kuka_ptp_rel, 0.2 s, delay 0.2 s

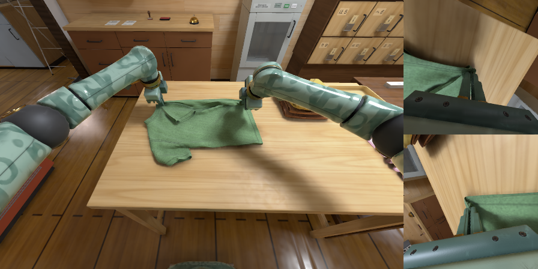R joints 91 33 -80 86 71 -80 -10, 716 -179 35, 61 2 -79, -79 1 -61, 3. L joints 91 21 -69 61 90 -98 -23, 722 173 23, 31 -1 -95, 95 0 31, 5. Torso joints 189. Base. Head 0 50. Camera 213 0 416, 64 0 -77, 0 -100 0

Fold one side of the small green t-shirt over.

R: PTP_REL {A1 -0.37, A2 0.06, A3 -0.10, A4 0.12, A5 -0.47, A6 0.28, A7 0.14}
R: GRIP(0.0)
L: GRIP(6.3)
